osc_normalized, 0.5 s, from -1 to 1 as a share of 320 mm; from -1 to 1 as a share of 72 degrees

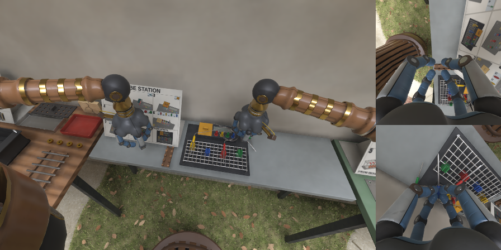R 624 -163 135, 13 0 -99, 14 99 2, 9, tips 0 -14 178, 15 1 177, 1 15 178, -14 -1 177. L 483 292 170, 2 -1 -100, 71 70 1, 29, tips 0 24 179, 25 0 179, 0 -24 179, -24 0 179. Base. Camera 112 13 770, 63 11 -77, 17 -99 0

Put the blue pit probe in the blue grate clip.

[0.079, 0.334, -0.015, 0.044, 0.022, -0.416, 1.00, 0.000, 0.000, 0.000, 0.000, 0.000, 0.000, -0.001, -0.003, -0.002, 0.000, 0.000, 0.000, 0.000, 0.003, -0.001, 0.000, 0.000, 0.000, 0.70, 0.000, 0.000, 0.000, 0.000, 0.000, 0.000, 0.000, 0.000, 0.000, 0.000, 0.000, 0.000, 0.000, 0.000, 0.000]
